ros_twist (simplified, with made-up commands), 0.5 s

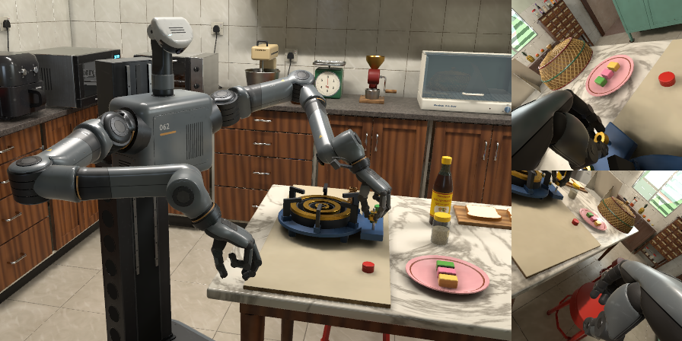R 564 -250 123, 0 0 -100, 71 70 0, 30, tips 17 23 123, 26 70 125, 6 70 124, -13 40 66. L 598 317 99, -1 0 -100, -99 -13 1, 10, tips 16 -30 123, 25 -59 124, 6 -54 124, -14 -42 56. Base. Camera 1270 -1042 681, -61 74 -29, 77 64 2

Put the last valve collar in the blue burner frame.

right_twist: {linear: {x: 0.000, y: 0.000, z: 0.000}, angular: {x: 0.00, y: 0.00, z: 0.00}}
right_gripper: {position: 0.031}
right_thumb: {thumb_x: 0.000, thumb_y: 0.000, thumb_z: 0.000}
right_index: {index_x: 0.000, index_y: 0.000, index_z: 0.000}
right_middle: {middle_x: 0.000, middle_y: 0.000, middle_z: 0.000}
right_ring: {ring_x: 0.000, ring_y: 0.000, ring_z: 0.000}
left_twist: {linear: {x: 0.010, y: 0.005, z: -0.008}, angular: {x: 0.00, y: 0.00, z: 0.00}}
left_gripper: {position: 0.000}
left_thumb: {thumb_x: 0.000, thumb_y: 0.000, thumb_z: 0.000}
left_index: {index_x: 0.000, index_y: 0.000, index_z: 0.000}
left_middle: {middle_x: 0.000, middle_y: 0.000, middle_z: 0.000}
left_ring: {ring_x: 0.000, ring_y: 0.000, ring_z: 0.000}
cmd_vel: {linear: {x: 0.000, y: 0.000}, angular: {z: 0.000}}
